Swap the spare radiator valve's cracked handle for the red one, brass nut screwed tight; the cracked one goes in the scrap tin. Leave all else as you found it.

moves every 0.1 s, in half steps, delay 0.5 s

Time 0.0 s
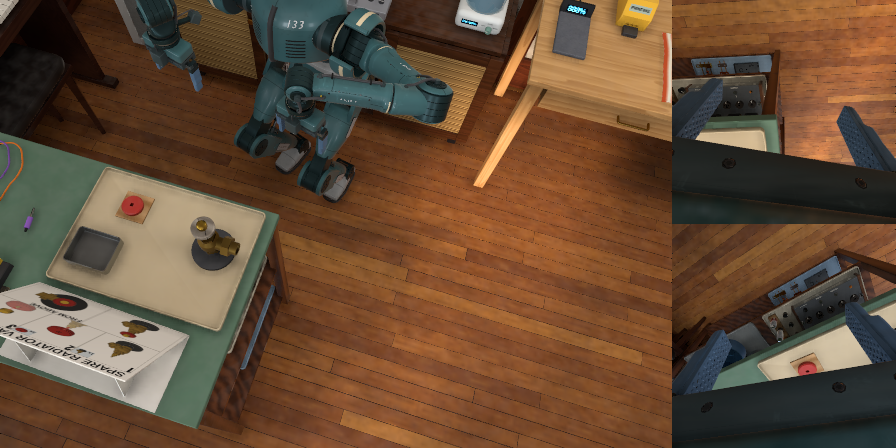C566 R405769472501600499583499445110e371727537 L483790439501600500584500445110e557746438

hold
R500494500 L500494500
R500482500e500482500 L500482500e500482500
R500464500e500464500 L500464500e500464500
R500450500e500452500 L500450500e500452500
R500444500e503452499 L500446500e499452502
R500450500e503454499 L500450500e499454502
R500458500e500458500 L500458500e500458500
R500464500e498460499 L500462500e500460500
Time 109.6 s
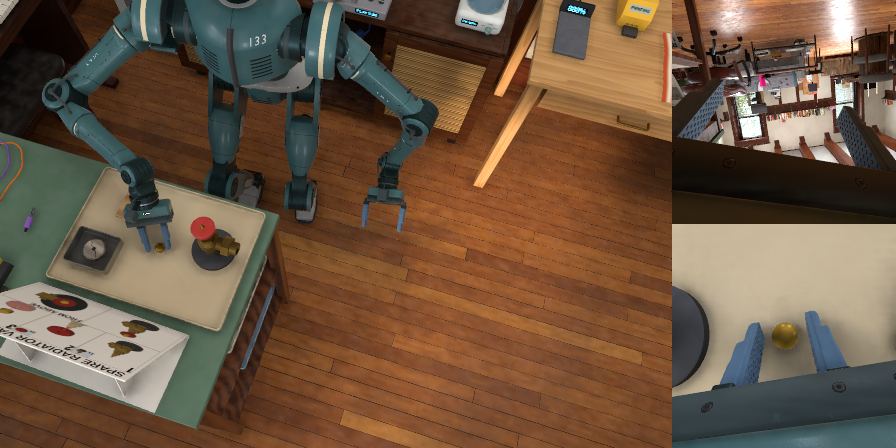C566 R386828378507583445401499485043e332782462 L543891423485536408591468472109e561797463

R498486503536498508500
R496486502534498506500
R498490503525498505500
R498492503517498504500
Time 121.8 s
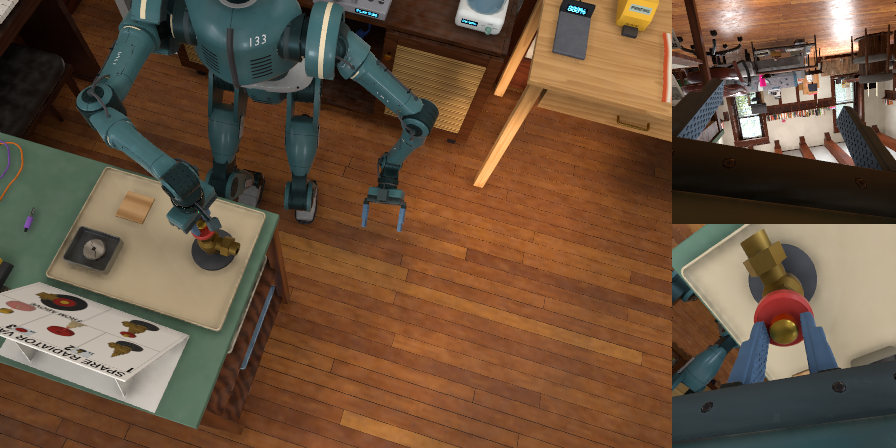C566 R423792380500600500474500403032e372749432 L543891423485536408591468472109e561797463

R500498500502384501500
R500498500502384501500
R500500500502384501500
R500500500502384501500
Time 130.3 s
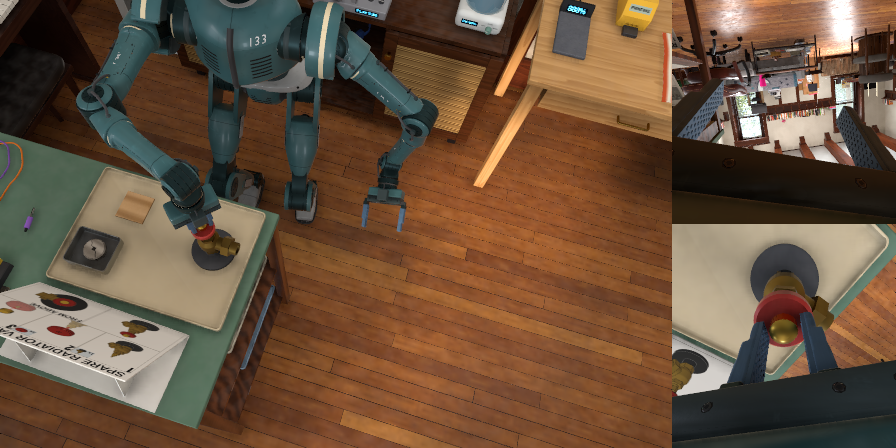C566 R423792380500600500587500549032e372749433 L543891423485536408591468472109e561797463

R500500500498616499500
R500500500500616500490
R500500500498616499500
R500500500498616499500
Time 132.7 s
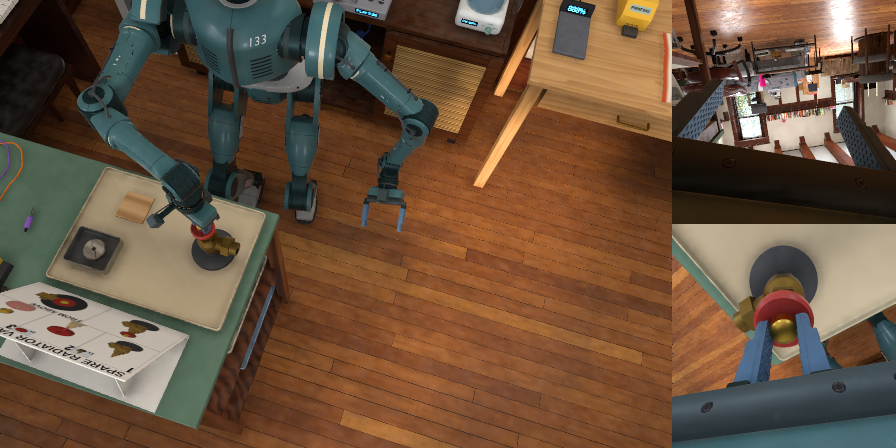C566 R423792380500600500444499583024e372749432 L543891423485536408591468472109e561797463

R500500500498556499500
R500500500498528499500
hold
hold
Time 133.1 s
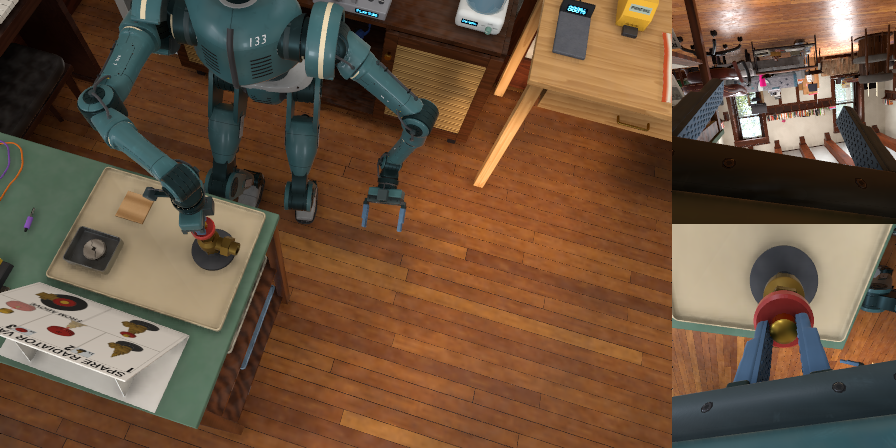C566 R423792380500600500514500599024e372749432 L543891423485536408591468472109e561797463

R500500500499484502510
R500500500499462502507
R500500500500430500500
R500500500502402501500
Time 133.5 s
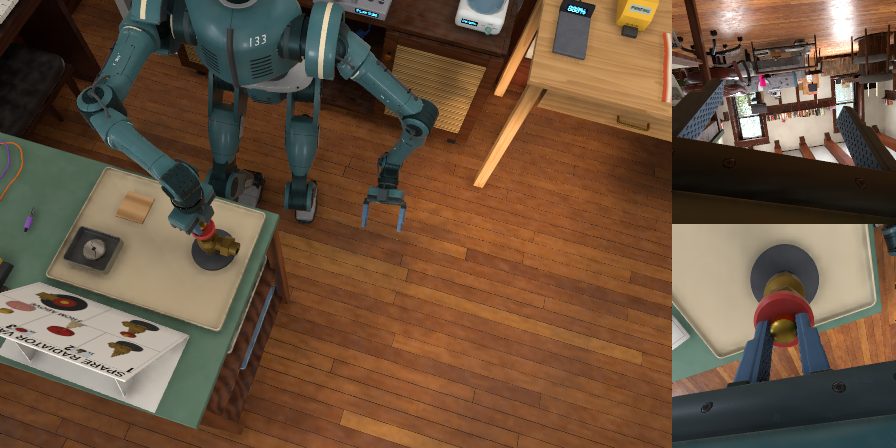C566 R423792379500600500548500588024e372750432 L543891423485536408591468472109e561797463

R501500498502388501500
R501500498502384501500
R500500500500384500500
R500500500500384500500
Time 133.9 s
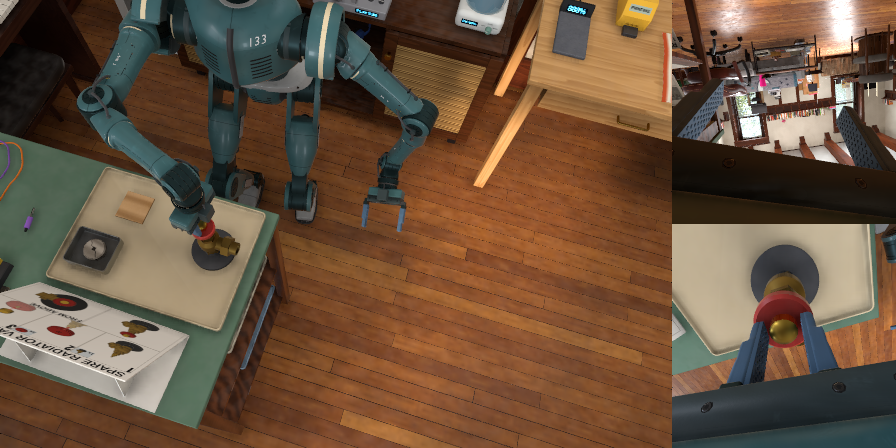C566 R423792380500600500523500597031e372749432 L543891423485536408591468472109e561797463

R500500500500384500500
R500500500502384501500
R500500500502384501500
R500500500502384501500
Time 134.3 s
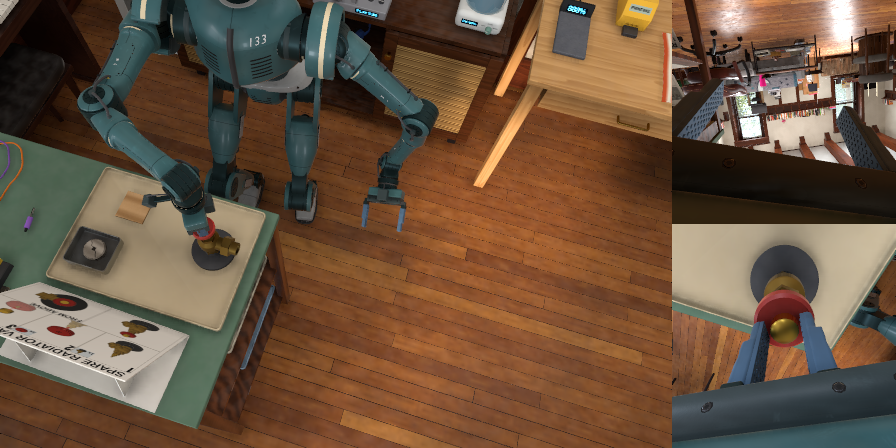C566 R423792379500600500454499589031e372749432 L543891423485536408591468472109e561797463

R500500500500384500500
R500500500500384500500
R500500500502384501500
R500500500502384501500
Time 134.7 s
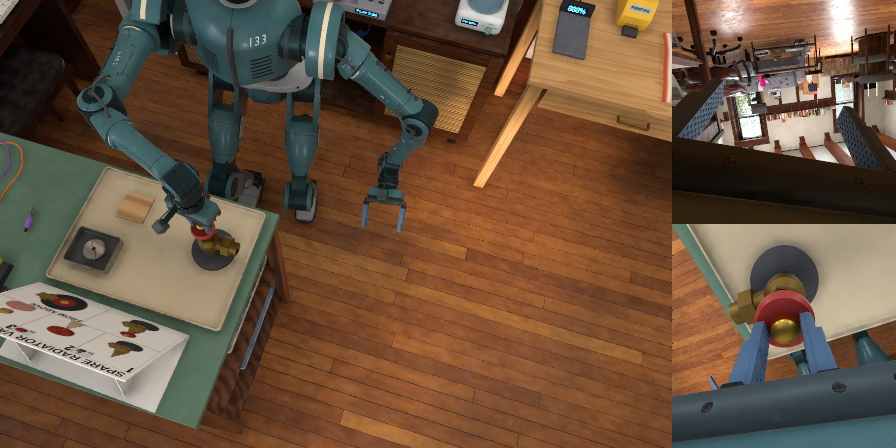C566 R423792379500600500401500515031e372749432 L543891423485536408591468472109e561797463

R500500500502384501500
R500500500500384500500
R500500500500384500500
R500500500502384501500
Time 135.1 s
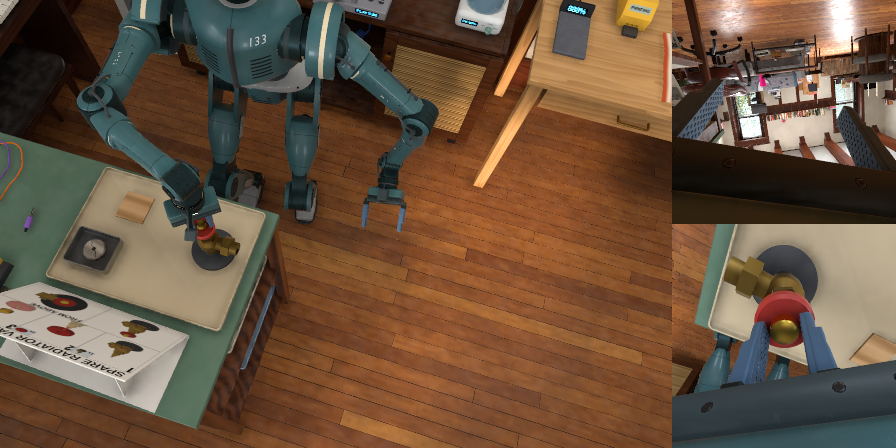C566 R423792379500600500416500445031e372749432 L543891423485536408591468472109e561797463

R500500500502384501500
R500500500502384501500
R500500500502384501500
R498500499502384501500
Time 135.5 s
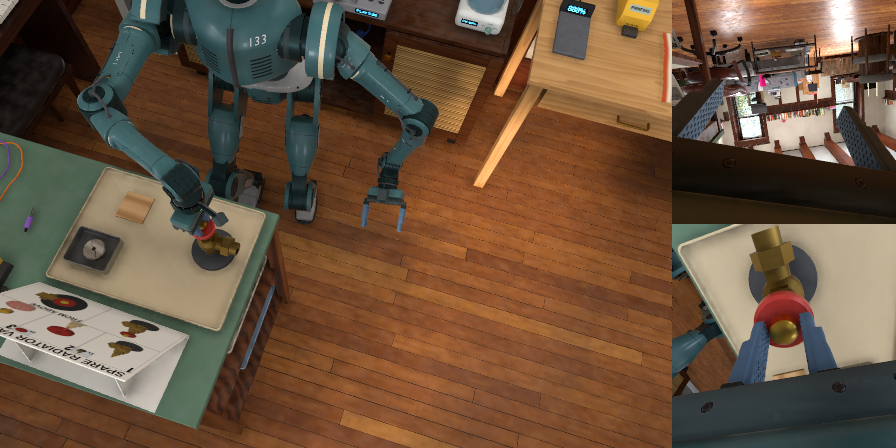C566 R423792379500600500484500401031e372749432 L543891423485536408591468472109e561797463

R500500500502384501500
R500500500500384500500
R500500500500384500500
R500500500502388501500
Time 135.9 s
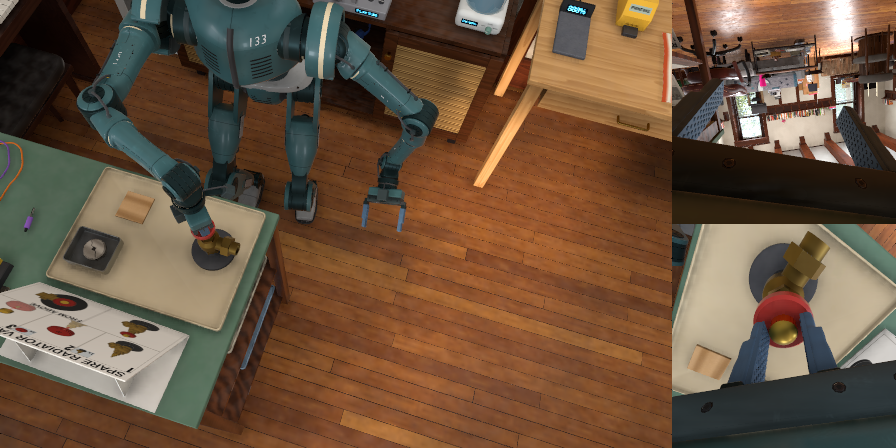C566 R423792379500600500570500429031e372749432 L543891423485536408591468472109e561797463

R500500500502414501500
R500500500502444501500
R500500500500472500500
R500500500
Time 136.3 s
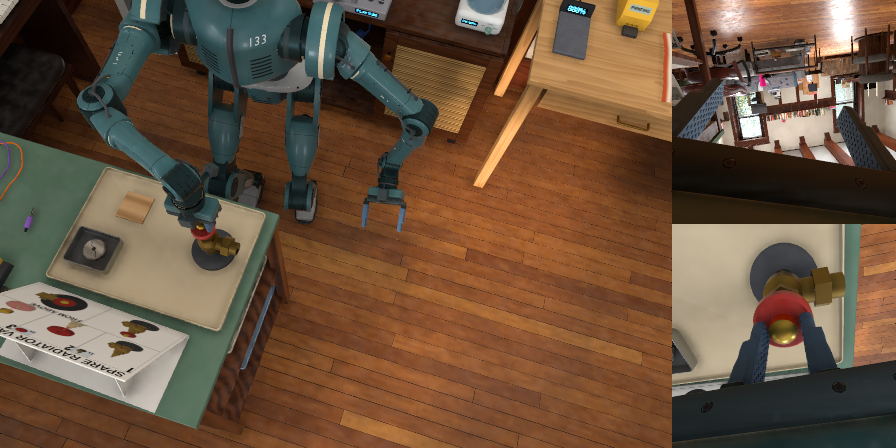C566 R423792379500600500600500504031e372749433 L543891423485536408591468472109e561797463

hold
hold
R500500500500516500486
R500500500500538500500
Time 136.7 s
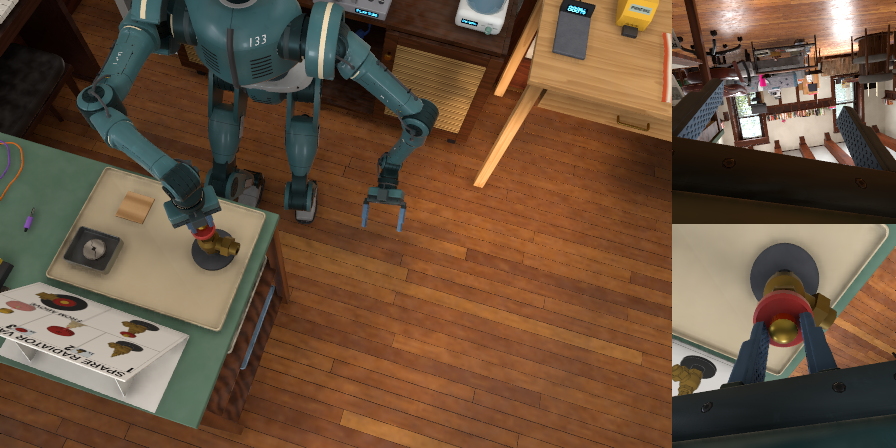C566 R423792379500600500588500547031e372749432 L543891423485536408591468472109e561797463

R500500500500570500500
R500500500498598499500
R500500500498612499500
R500500500498616499490
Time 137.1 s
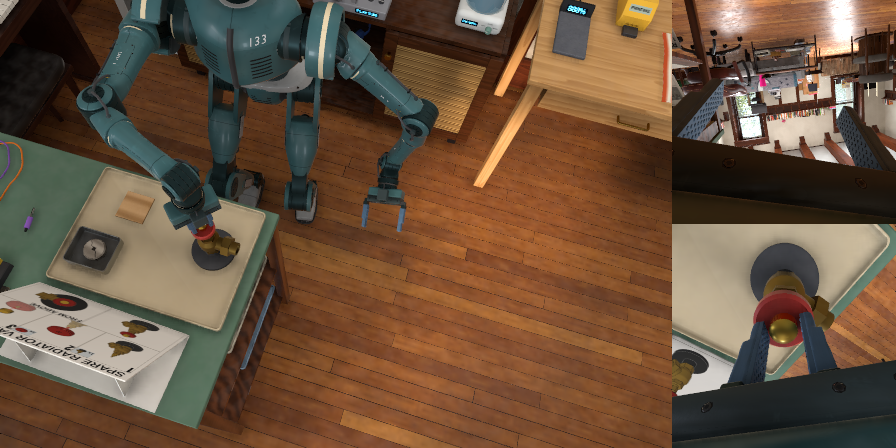C566 R423792379500600500588500548029e372749432 L543891423485536408591468472109e561797463

R500500500498616499500
R500500500498616499500
R500500500498616499500
R500500500498616499500
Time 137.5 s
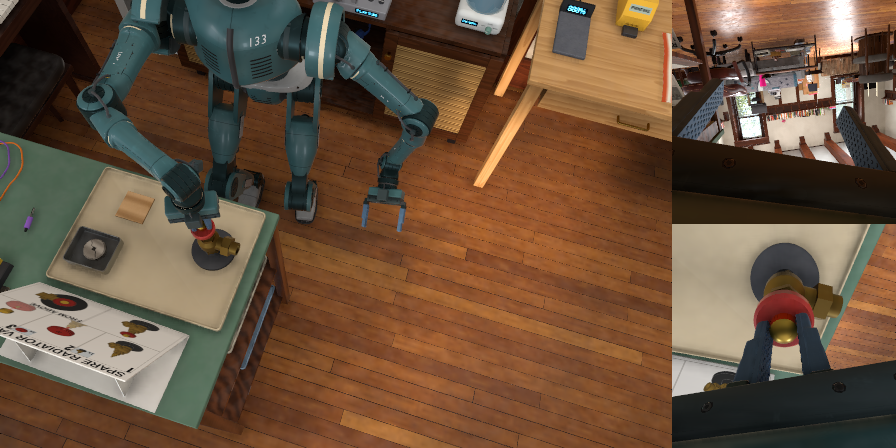C566 R423792379500600500600500494024e372749432 L543891423485536408591468472109e561797463

R500500500497616498500e496508499
R500500500496616499500
R500500500496618499500
R501500498497618501500
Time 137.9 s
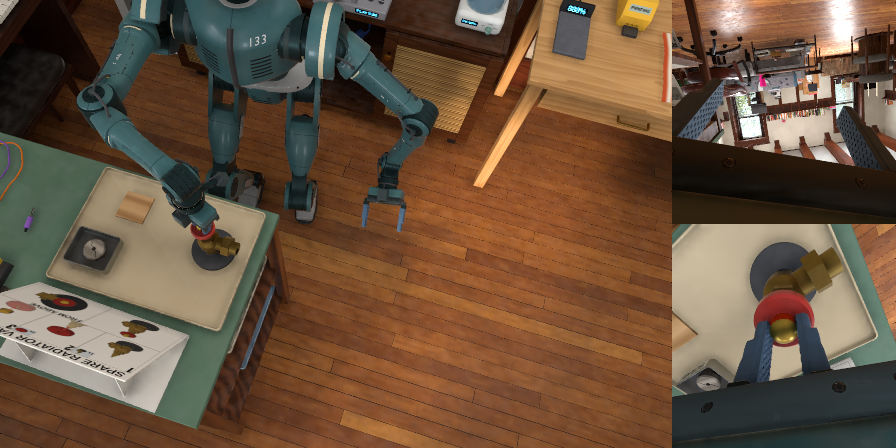C566 R422792379499600501563501422024e372749432 L543891423485536408591468472109e561797463

R501500498497616501500
R501500498496616499500
R501500498496616499500
R501500498497616501500
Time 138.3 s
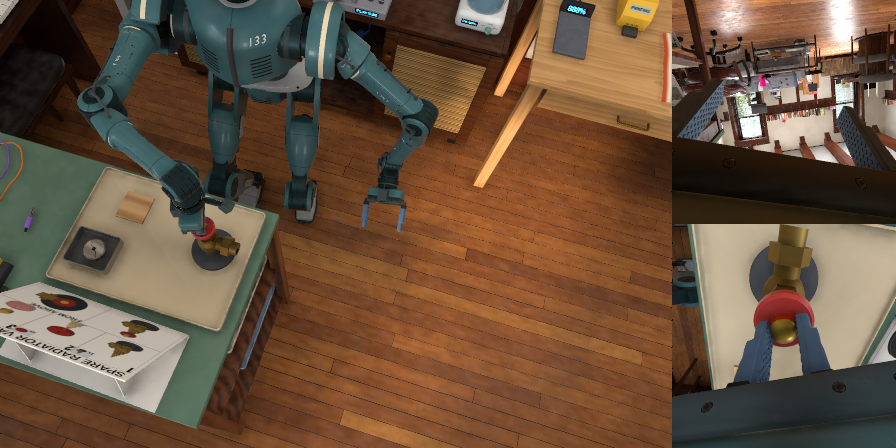C566 R422792380500600501485501401024e372749432 L543891422485536408591468472109e561797463

R501500498497616501500
R499500497497616501500
R499500497497616501500
R499500497497616501500
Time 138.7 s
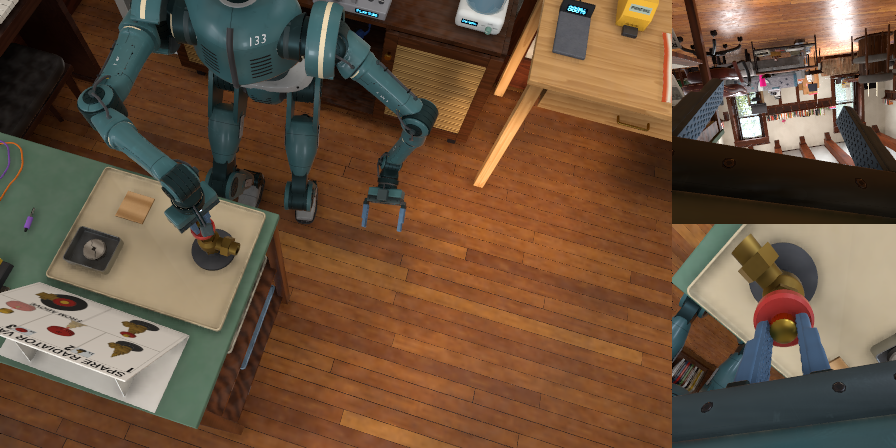C566 R423792380500600501416500445024e372750432 L543891423485536408591468472109e561797463

R499500497497616501500
R498500499498616499500
R498500499498618499500
R498500499497616501500
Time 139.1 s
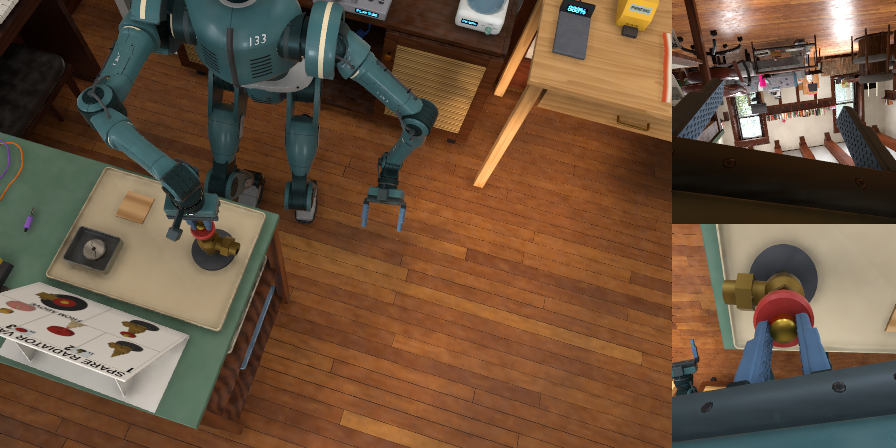C566 R423792380500600501403500525024e372750432 L543891423485536408591468472109e561797463

R498500499497616501500
R498500499497612501500
R498500499497586501500
R498500499497556501500
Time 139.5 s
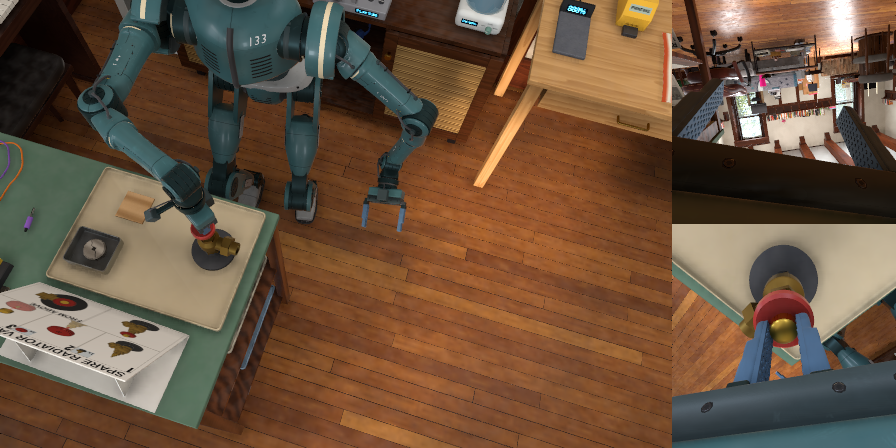C566 R423792380500600501463499593024e372750432 L543891423485536408591468472109e561797463

R498500499497528501500
hold
hold
R500500500497484501510
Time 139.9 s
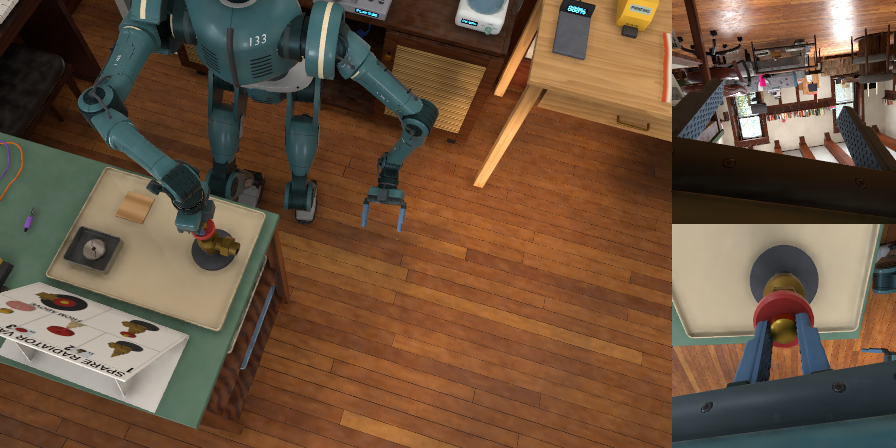C566 R423792379500600501536499593024e372750432 L543891423485536408591468472109e561797463

R500500500497464501507
R500500500500430500500
R500500500502402501500
R500500500502386501500
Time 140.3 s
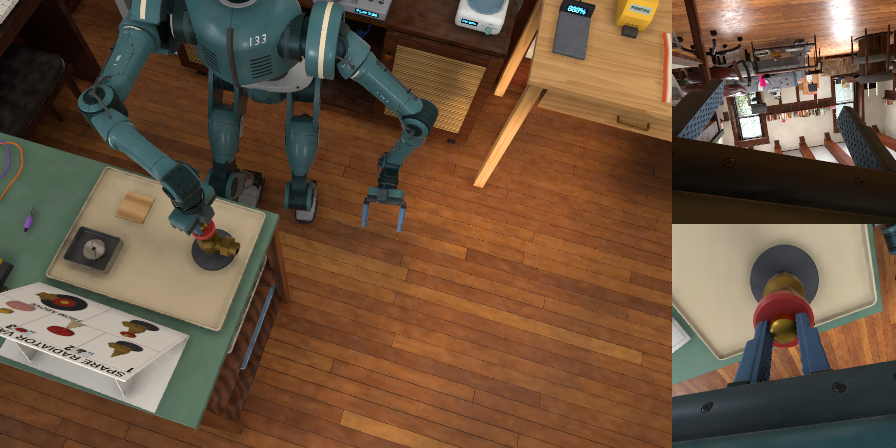C566 R423792379500600501548499588024e372750432 L543891423485536408591468472109e561797463

R500500500500384500500
R500500500500384500500
R500500500500384500500
R500500500502384501500
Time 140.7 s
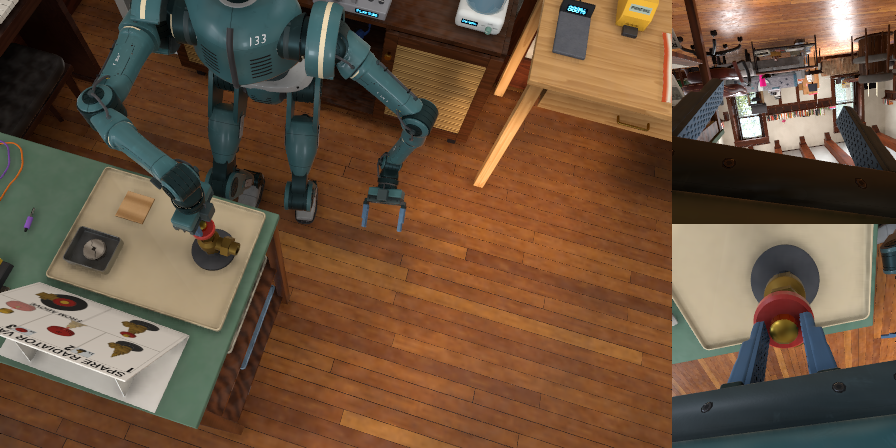C566 R423793379500600500504500600031e372750432 L543891423485536408591468472109e561797463

R500500500502384501500
R500500500502384501500
R500500500500384500500
R500500500500384500500
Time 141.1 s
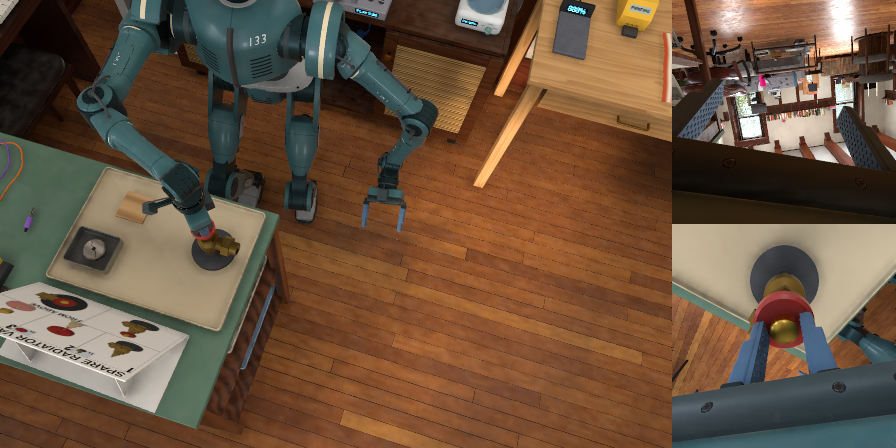C566 R423793379500600500436500577031e372749432 L543891423485536408591468472109e561797463

R500500500502384501500
R500500500502384501500
R500500500502384501500
R500500500500384500500
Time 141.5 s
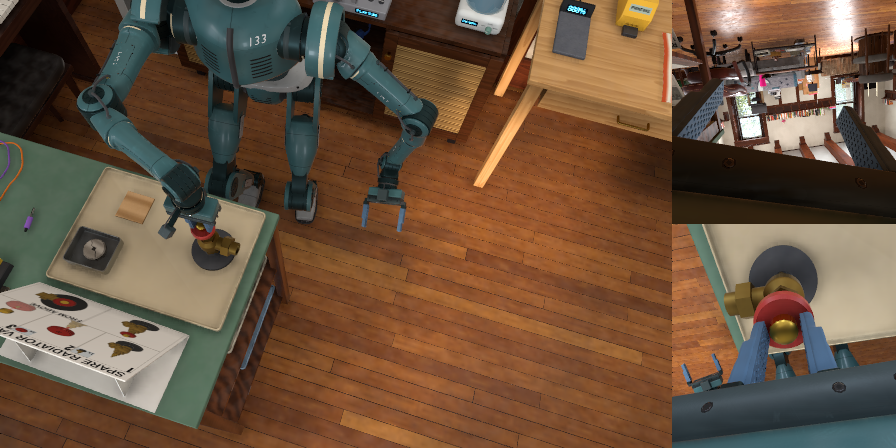C566 R423793379500600500400500494031e372749432 L543891423485536408591468472109e561797463

R500500500500384500500
R500500500502384501500
R500500500502384501500
R500500500502384501500
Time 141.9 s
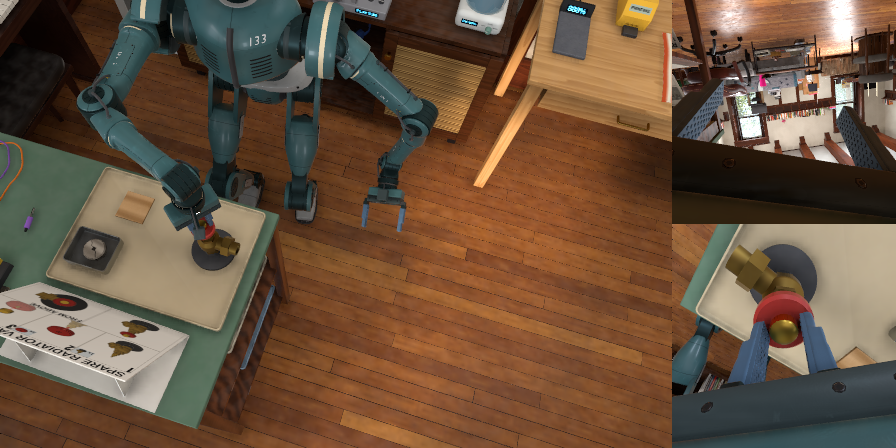C566 R423793379500600500437500422031e372749432 L543891423485536408591468472109e561797463

R500500500502384501500
R500500500502384501500
R500500500502384501500
R500500500502384501500
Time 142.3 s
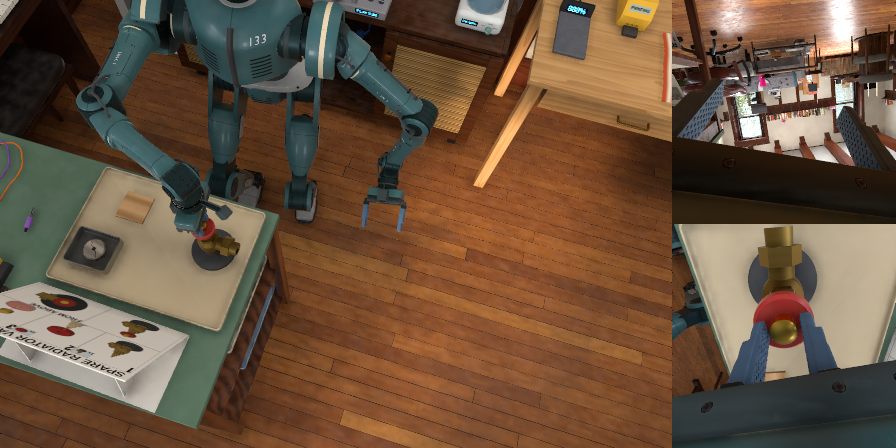C566 R423793379500600500515500401031e372749432 L543891423485536408591468472109e561797463

R500500500502384501500
R500500500502384501500
R500500500502388501500
R500500500500414500500
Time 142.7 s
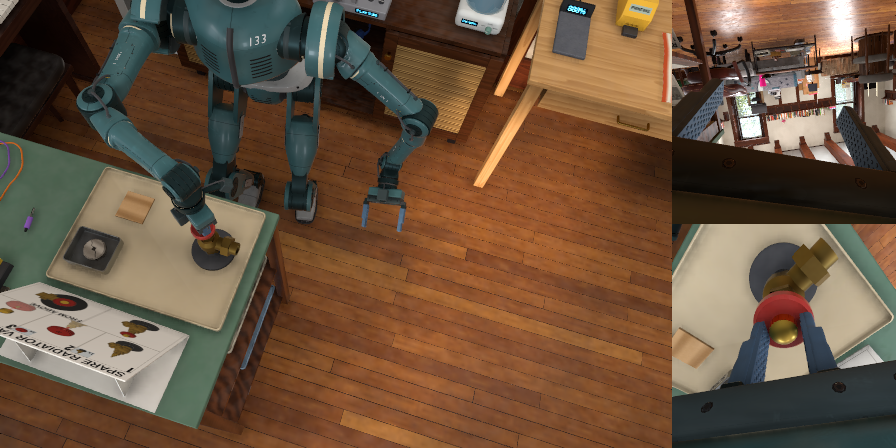C566 R423793379500600500577500437031e372749432 L543891423485536408591468472109e561797463

R500500500500446500500
R500500500500474500500
hold
R500500500
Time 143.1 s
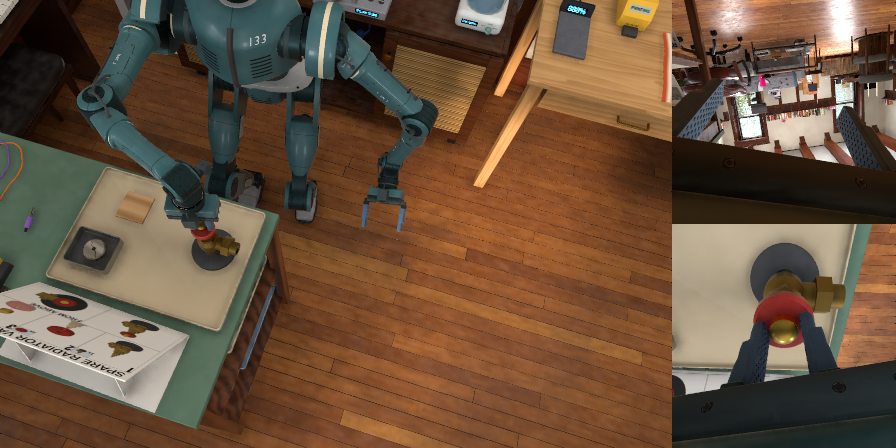C566 R423793379499600500597500524031e372749432 L543891423485536408591468472109e561797463

hold
R500500500500504500486
R500500500500528500500
R500500500500556500500
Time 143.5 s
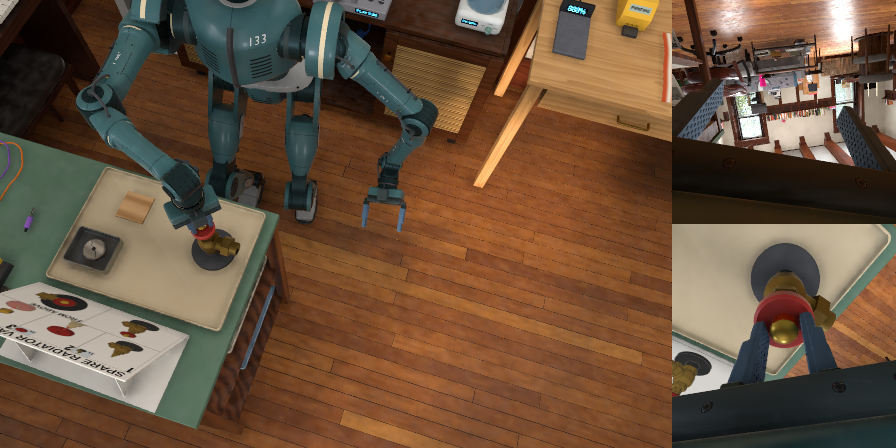C566 R423793379500600500588500548031e372749432 L543891423485536408591468472109e561797463

R500500500500584500500
R500500500498602499500
R500500500498612499500
R500500500498614499490
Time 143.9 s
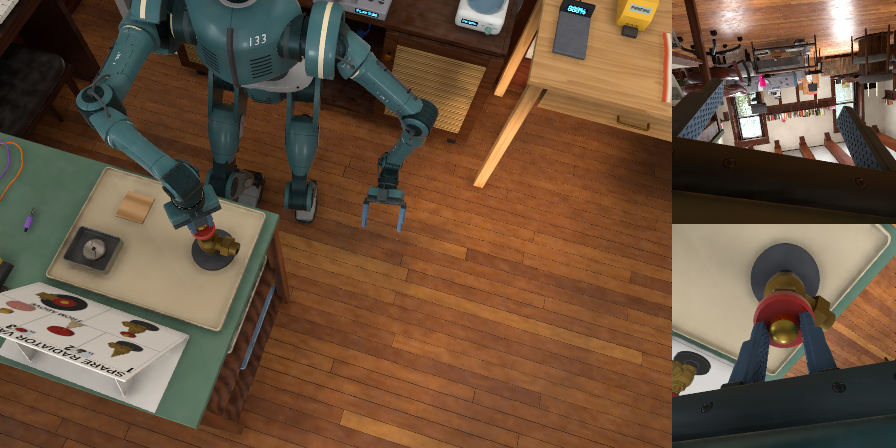C566 R423793379500600500593500536024e372749432 L543891423485536408591468472109e561797463

R500500500498614499500
R500500500498612499500
R500500500498612499500e501508498
R500500500498614499500
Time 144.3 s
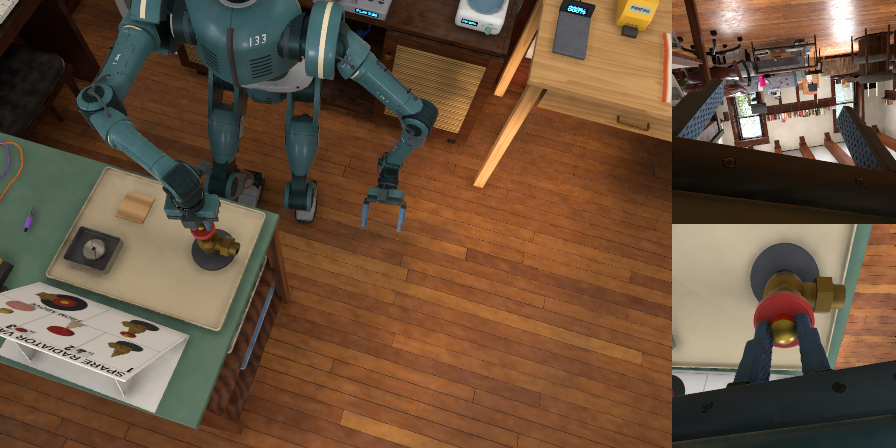C566 R423793379500600500597500474024e372749432 L543891423485536408591468472109e561797463

R500500500497614498500
R500500500497614498500
R500500500497612501500
R500500500497612501500
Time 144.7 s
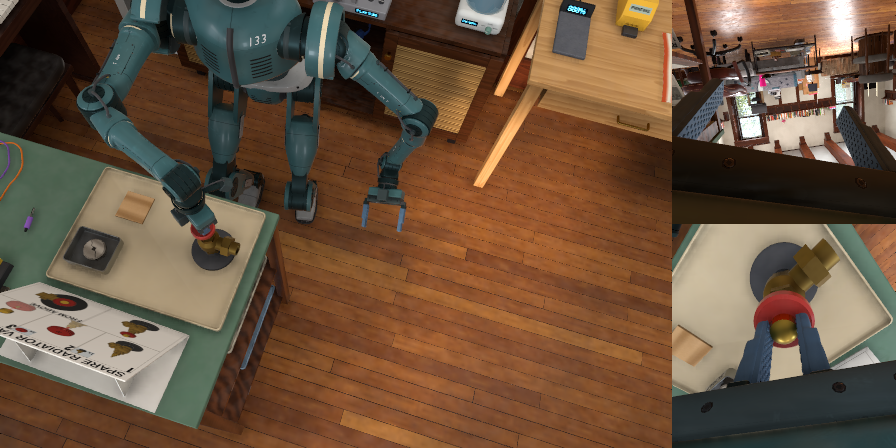C566 R423793379499600501548501412024e372749432 L543891423485536408591468472109e561797463

R500500500497614501500
R500500500497614501500
R500500500497612501500
R500500500497612501500
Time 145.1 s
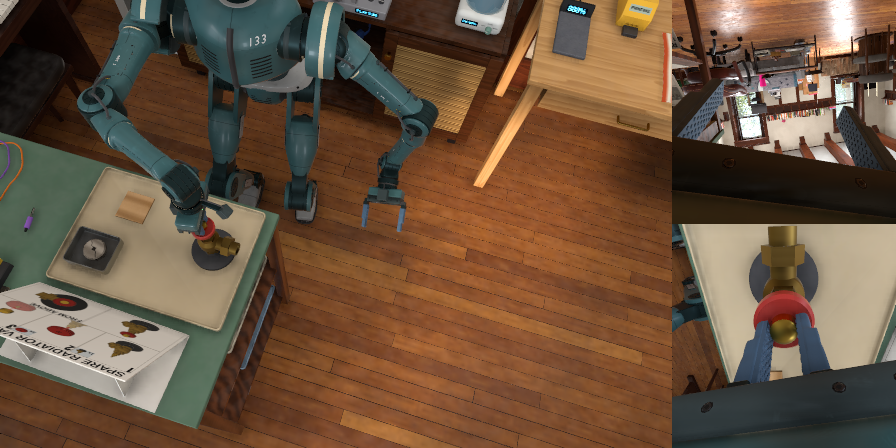C566 R423793380500600501460501408024e372750432 L543891423485536408591468472109e561797463

R500500500497614501500
R500498500497610501500
R500498500497590501500
R500498500499570502500
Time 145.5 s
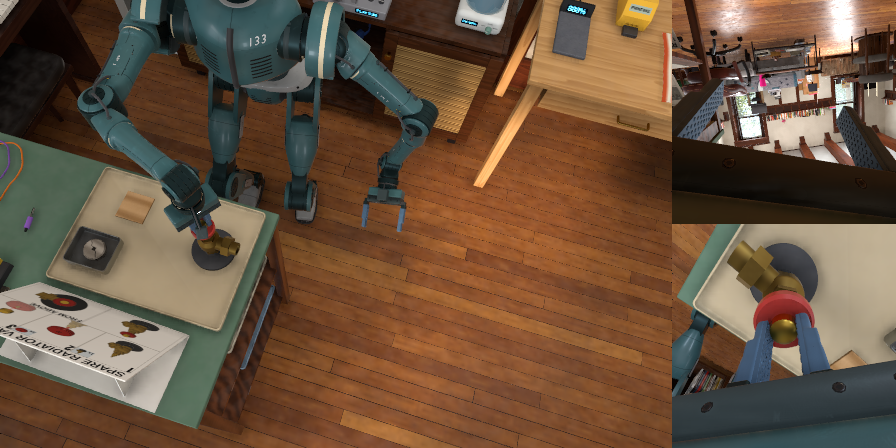C566 R423793380500600501406500466024e372750432 L543891423485536408591468472109e561797463

R500498500500560500500
R498498499500554500500
R498498499500540500500
R500500500500492500500
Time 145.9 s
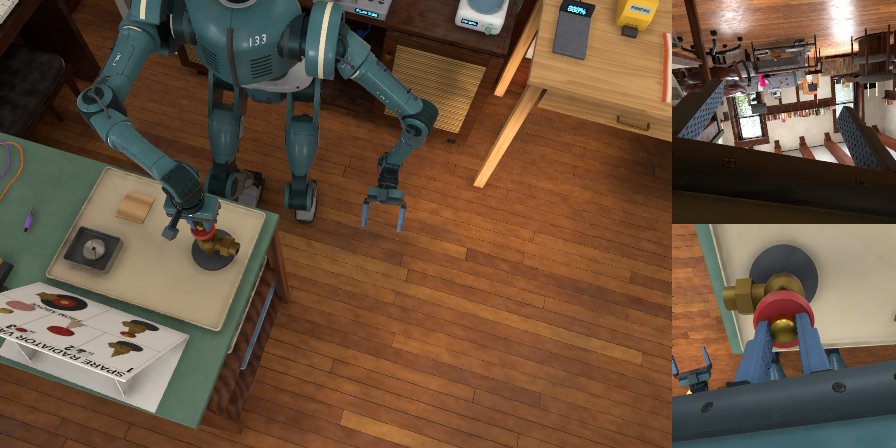C566 R423793380500600500404500530024e372750432 L543891423485536408591468472109e561797463

hold
hold
hold
hold
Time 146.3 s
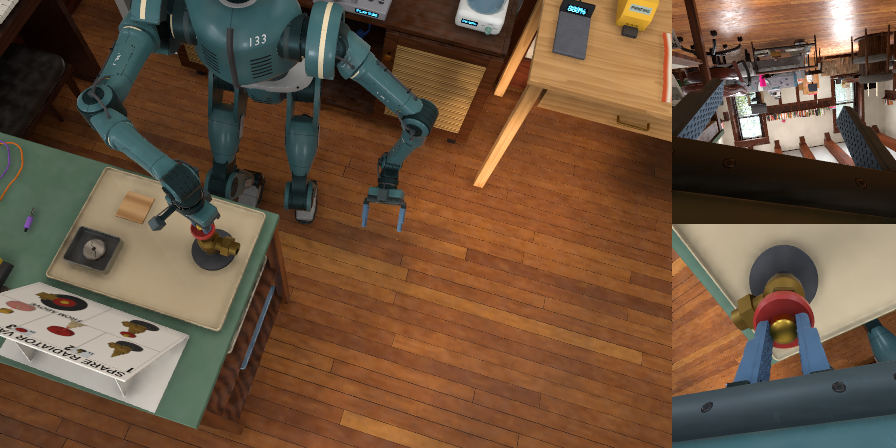C566 R423793379500600500422500562024e372750432 L543891423485536408591468472109e561797463

R500500500500510500500
R500500500500520500500
R500500500500520500500
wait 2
R500500500500502500513
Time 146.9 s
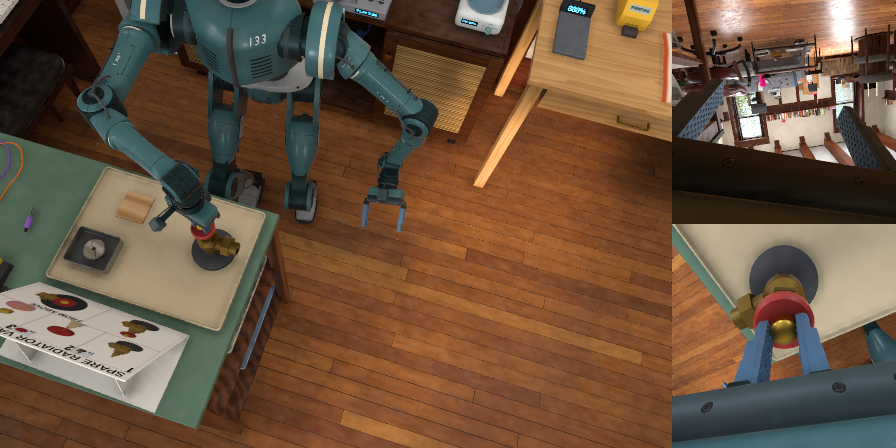C566 R423793379500600500416500555024e372750432 L543891423485536408591468472109e561797463

hold
hold
hold
R500498500500500500504
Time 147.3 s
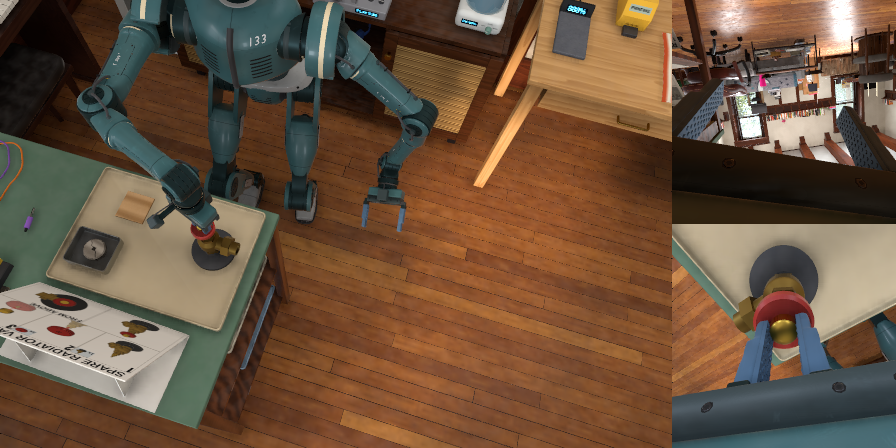C566 R423793379500600500422500562024e372750432 L543891423485536408591468472109e561797463

R500484500
R499468502500500500511
R497446508
R492436516500500500511
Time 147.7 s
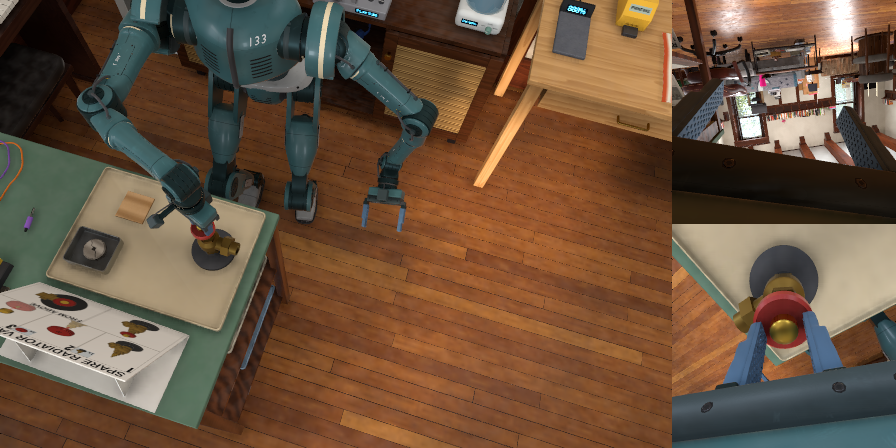C566 R423793379500600500422500563037e372750432 L543891423485536408591468472109e561797463

R475446541e457460517
R458466566500500500509e425462529
R448480581e412470537
R448484583502500501508e415470544
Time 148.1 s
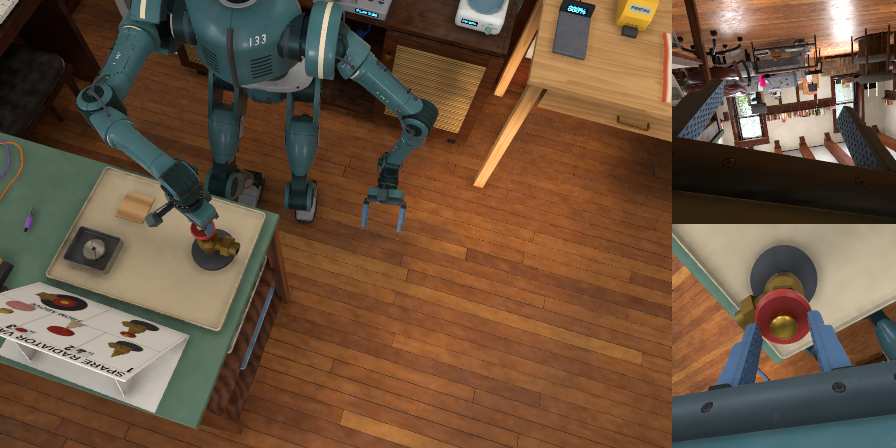C566 R422787380500600500422500563052e372747433 L543891423485536408591468472109e561797463

R450488580e427474543
R456490572503500499503
R466494554
R478494536
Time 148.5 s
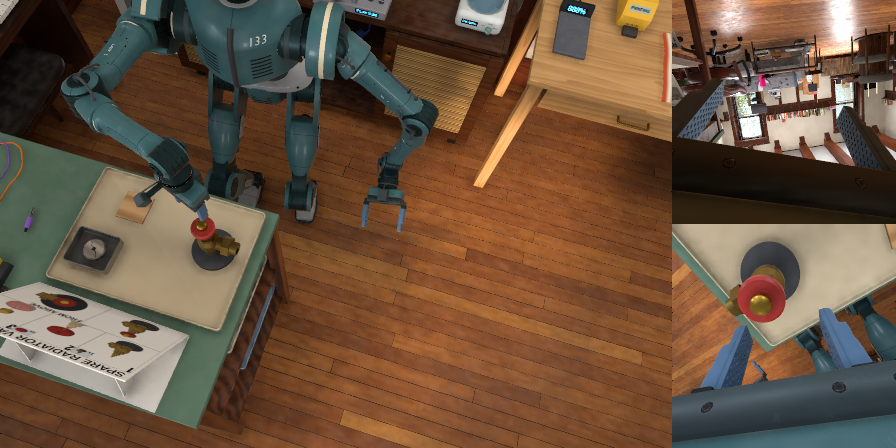C566 R416778389500600499422501563069e359739438 L543891423485536408591468472109e561797463

R490496518
hold
R500500500
hold
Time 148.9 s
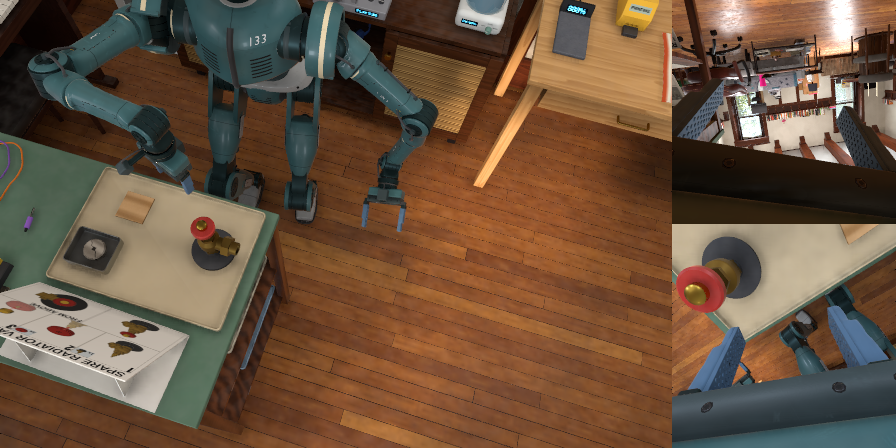C566 R407775405500600499422501563080e346736446 L543891423485536408591468472109e561797463

hold
hold
hold
hold
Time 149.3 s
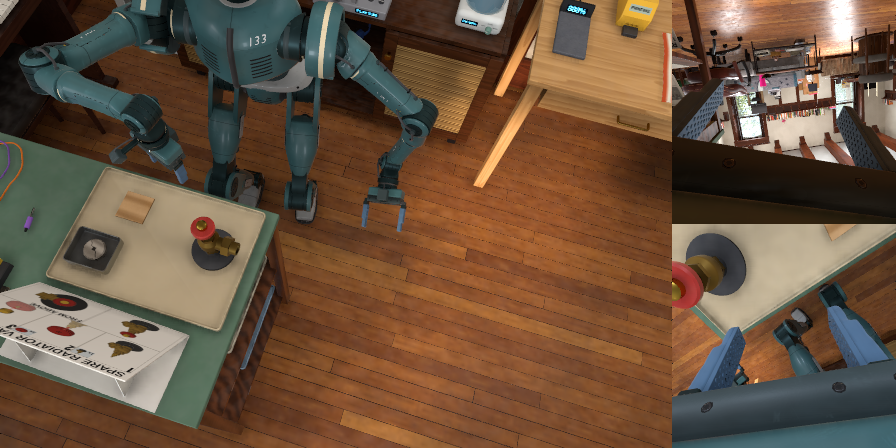C566 R405775408500600500422500563080e344736447 L543891423485536408591468472109e561797463

hold
hold
hold
hold
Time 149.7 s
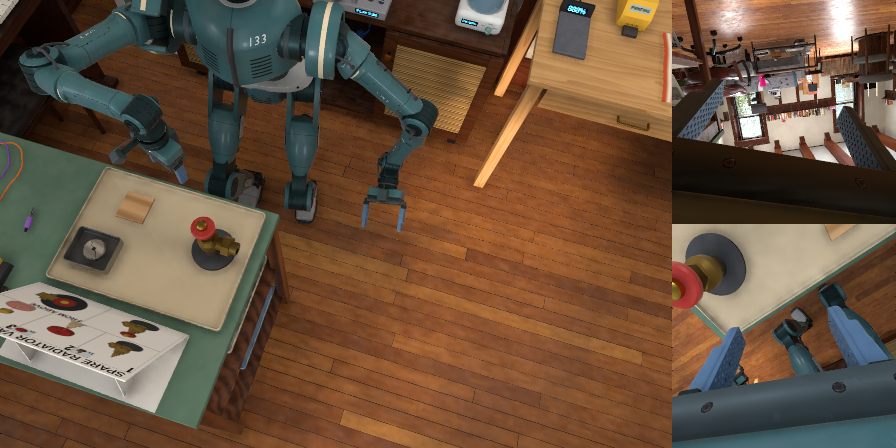C566 R405775408500600500422500563080e344736447 L543891423485536408591468472109e561797463

hold
hold
hold
hold
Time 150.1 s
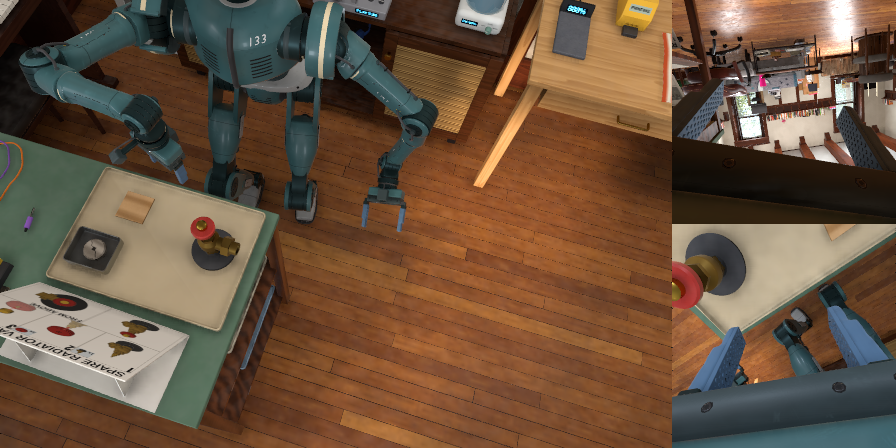C566 R405775408500600500422500563080e344736447 L543891423485536408591468472109e561797463

done
